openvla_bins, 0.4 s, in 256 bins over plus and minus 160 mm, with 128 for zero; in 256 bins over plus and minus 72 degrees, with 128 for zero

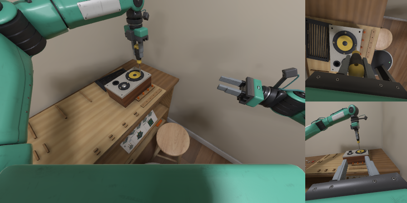R 281 -75 410, -87 -38 32, 50 -67 55, 48. L -76 -255 543, 0 63 77, 76 50 -41, 33. Base. Head 0 50. Camera 538, 0 -63 -77

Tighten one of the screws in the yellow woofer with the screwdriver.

128 128 128 128 128 128 112 129 127 130 128 75 64 0 128 128 128 128 128
